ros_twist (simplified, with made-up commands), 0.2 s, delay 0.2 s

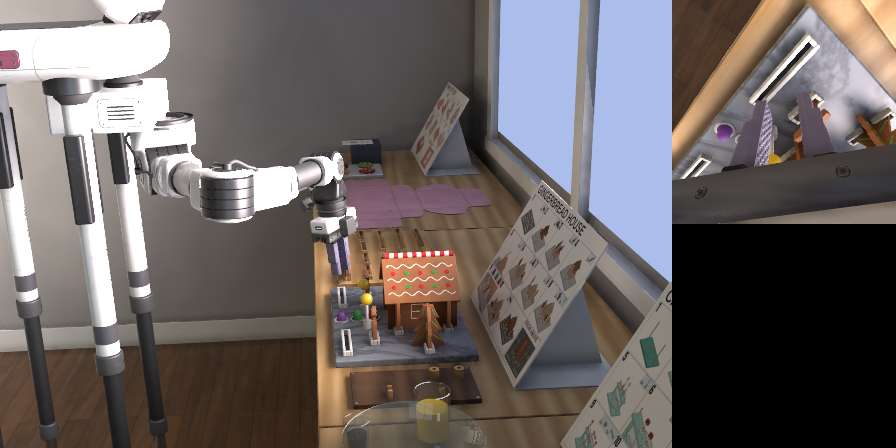R 599 -8 892, 11 -3 -99, 57 82 4, 24. Base. Camera 589 -1731 1529, 0 95 -30, 100 -1 -4

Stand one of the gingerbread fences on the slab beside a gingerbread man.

twist: {linear: {x: 0.011, y: 0.124, z: 0.007}, angular: {x: 0.06, y: 0.07, z: -0.73}}
gripper: {position: 0.024}
cmd_vel: {linear: {x: 0.000, y: 0.000}, angular: {z: 0.00}}
